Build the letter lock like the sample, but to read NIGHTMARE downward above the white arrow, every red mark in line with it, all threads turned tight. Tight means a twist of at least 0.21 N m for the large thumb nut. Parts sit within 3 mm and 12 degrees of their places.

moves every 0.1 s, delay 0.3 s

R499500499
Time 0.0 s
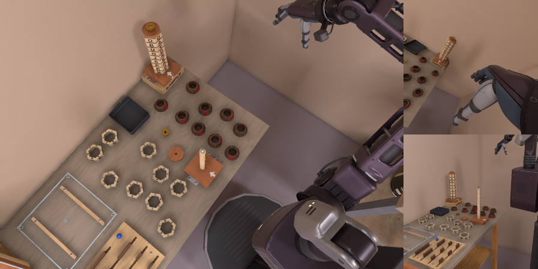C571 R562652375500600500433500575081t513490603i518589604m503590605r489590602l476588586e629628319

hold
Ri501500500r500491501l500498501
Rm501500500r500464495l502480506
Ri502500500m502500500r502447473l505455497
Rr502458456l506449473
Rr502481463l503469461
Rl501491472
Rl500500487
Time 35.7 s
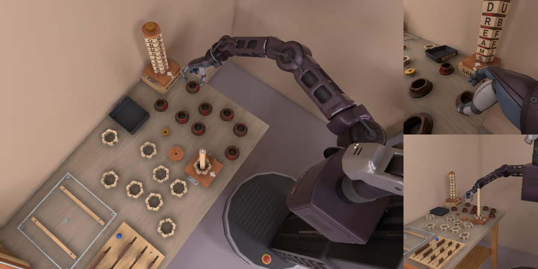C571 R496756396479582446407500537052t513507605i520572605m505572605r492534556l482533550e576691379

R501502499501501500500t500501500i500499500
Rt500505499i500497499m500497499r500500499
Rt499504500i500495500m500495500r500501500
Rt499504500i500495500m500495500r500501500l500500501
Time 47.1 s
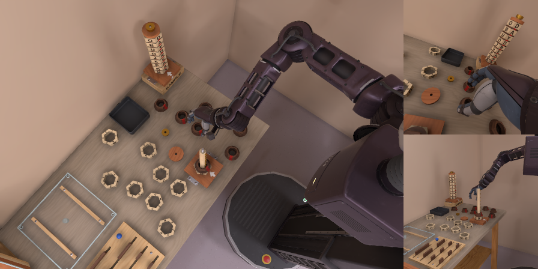C571 R498730342476596483443500582053t513507605i520572605m505572605r491534555l482533550e566658371

R475498517505515490500
R477499515504514490500
R479500512503513492500
R482500509503511494500
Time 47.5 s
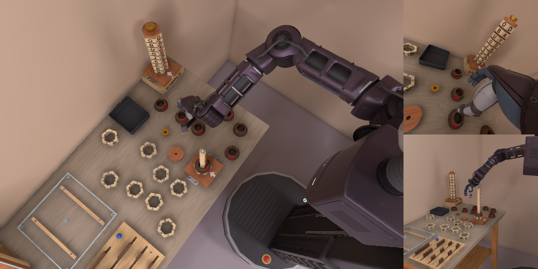C571 R490728350486599493458500591053t513507605i520572605m505572605r491534555l482533550e558655365

R486501508503509495500
R492500504
R497499501501502499500
hold
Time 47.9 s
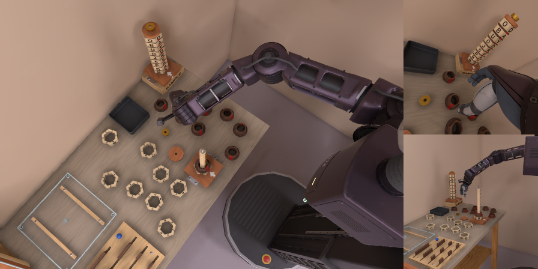C571 R481728356498600499476500597053t513507605i520572605m505572605r491534555l482533550e547658351

R501500500500500500500
hold
hold
Rt500490500i500510500m500510500
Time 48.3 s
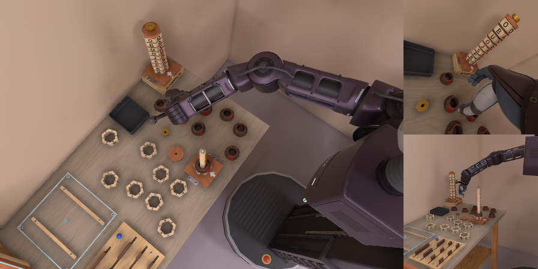C571 R480728357500600500480500598053t513507605i520572605m505572605r491534555l482533550e546658349

hold
Ri500507500
hold
hold
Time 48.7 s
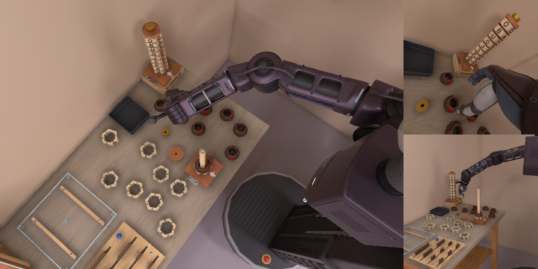C571 R480728358500600500479500598068t513499605i520580605m505579606r491534555l482533550e547659349

hold
hold
hold
R501499499
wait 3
B502501503
B508505513
R500500498 B516511529
R498501498 B525517544
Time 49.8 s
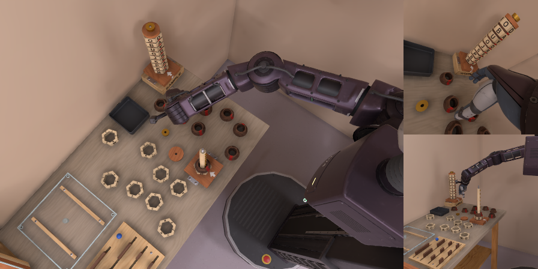C571 R480728358500600500479500598073t512497605i520582605m505582605r491534555l482533550e546658349

B531522556
B537526566
B540529573
B542531577
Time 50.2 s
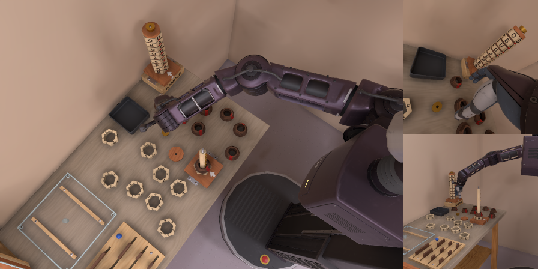C571 R464728346500600500471500596073t512497605i520582605m505582605r491534555l482533550e527658343

B541531576
B540530574
B537527568
B531522557
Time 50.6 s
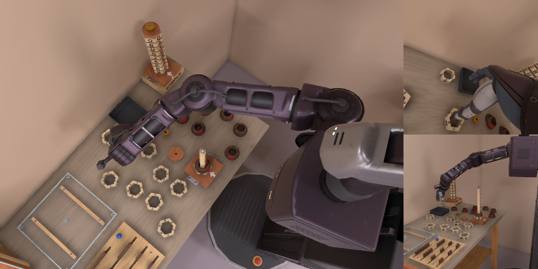C571 R430728317500600500451500587073t512497605i520582605m505582605r491534555l482533550e492658326

B524517544
B517511530
B508505514
hold
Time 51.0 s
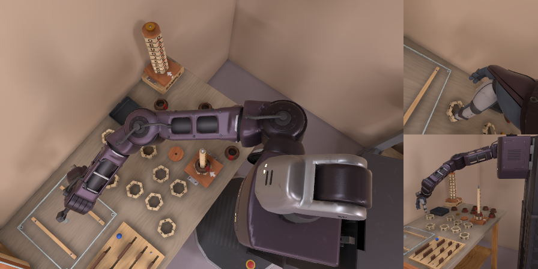C571 R406729284500600500436500577073t513497605i520582605m505582605r491534555l482533550e467658307

hold
hold
hold
hold
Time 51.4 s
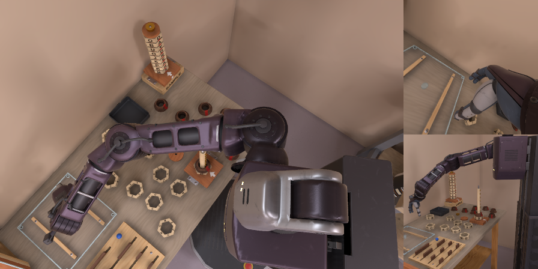C571 R402728277500600500433500574073t513497605i520582605m505582605r491534555l482533550e464658304

hold
hold
hold
hold
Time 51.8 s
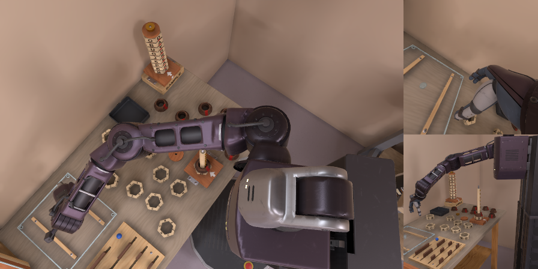C571 R402728278500600500433500575073t513497605i520582605m505582605r491534555l482533550e464658304

hold
R508502507498496502500e499495519
R517506515496491504500e500492538
R524508525494486505500
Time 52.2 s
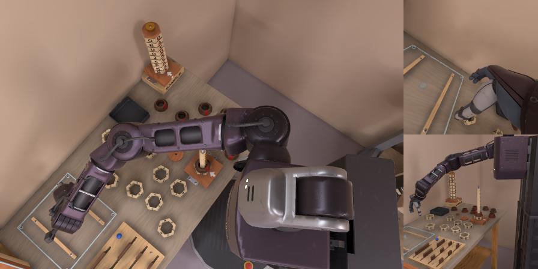C571 R402728278500600500433500575073t513497605i520582605m505582605r491534555l482533550e464658304

R529510528493484506500
R530511530492483506500
R532512529492483505500
R531511528491482504500
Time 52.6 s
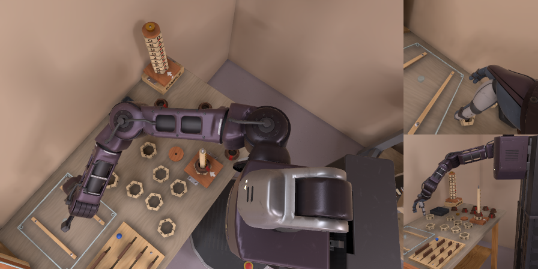C571 R410731285494600493422500563073t513497605i520582605m505582605r491534555l482533550e466656323

R531512528491482504500e530502551
R530512529491482504500e533503547
R530512529491483504500e536503544
R530512530490483503500
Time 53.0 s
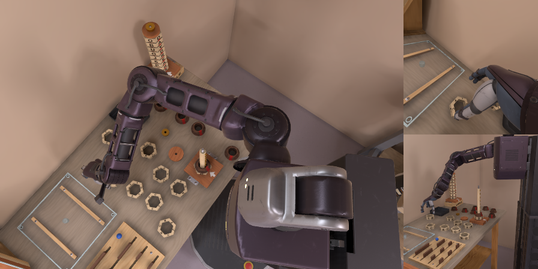C571 R421736297490597479409500542073t513497605i520582605m505582605r491534555l482533550e476656345

R530512529490482502500
R530513529490482501500
R529513529490482501500
R528514530489483501500
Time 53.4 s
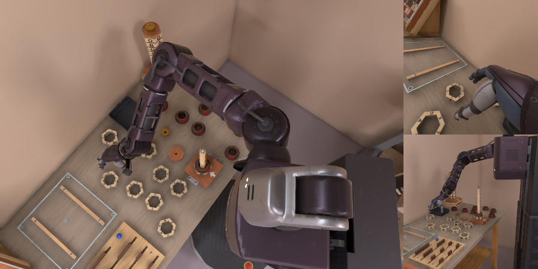C571 R433741308493593465402500520073t513497605i520582605m505582605r491534555l482533550e491658361

R528514529489482500500
R528516528490483499500
R525517525491484499500
R520519520493488499500
